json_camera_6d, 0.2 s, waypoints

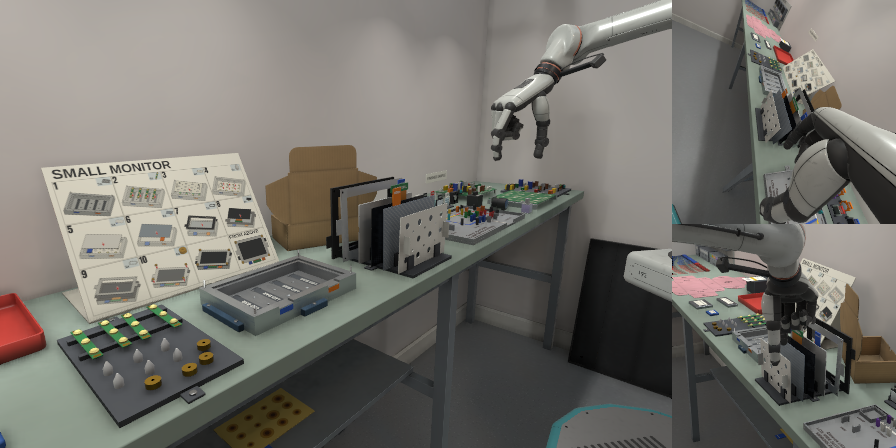R 460 -183 1008, 2 97 25, -98 7 -20, 64, tips 22 7 177, 21 122 178, 9 62 105, -14 57 94, -31 55 85. Base. Camera 339, -2 -97 -25
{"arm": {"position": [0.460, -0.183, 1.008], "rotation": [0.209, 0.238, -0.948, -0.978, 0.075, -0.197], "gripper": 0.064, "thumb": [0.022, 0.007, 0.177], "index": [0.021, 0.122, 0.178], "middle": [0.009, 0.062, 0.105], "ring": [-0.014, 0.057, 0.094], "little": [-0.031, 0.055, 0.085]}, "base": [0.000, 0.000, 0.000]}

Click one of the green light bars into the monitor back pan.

{"arm": {"position": [0.430, -0.161, 0.972], "rotation": [0.243, 0.240, -0.940, -0.970, 0.067, -0.234], "gripper": 0.049, "thumb": [0.022, 0.019, 0.176], "index": [0.021, 0.110, 0.173], "middle": [0.009, 0.062, 0.105], "ring": [-0.014, 0.057, 0.094], "little": [-0.030, 0.055, 0.085]}, "base": [0.000, 0.000, 0.000]}
